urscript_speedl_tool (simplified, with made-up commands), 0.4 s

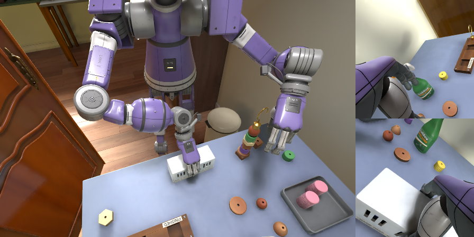R 39 685 346, -5 100 7, 37 8 -93, 68, tips 16 7 124, 21 89 126, 4 90 126, -12 89 122. L 260 436 289, -4 99 -13, 31 14 94, 63, tips 15 -8 124, 24 -85 125, 6 -85 125, -10 -40 66. Base. Camera 747, -2 76 65, 100 2 0

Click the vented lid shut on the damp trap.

right: speedl(in_tool([-0.001, -0.005, -0.054, 0.00, 0.00, 0.00]), a=5)
right: rq_move(39)
right: set_thumb([0.000, -0.026, 0.000])
right: set_index([0.000, 0.023, 0.000])
right: set_middle([0.000, 0.022, 0.000])
right: set_ring([0.000, 0.024, 0.000])
left: speedl(in_tool([0.000, 0.000, 0.000, 0.00, 0.00, 0.00]), a=5)
left: rq_move(88)
left: set_thumb([0.000, 0.000, 0.000])
left: set_index([0.000, 0.000, 0.000])
left: set_middle([0.000, 0.000, 0.000])
left: set_ring([0.000, 0.000, 0.000])
set_base([0.000, 0.000, 0.000])
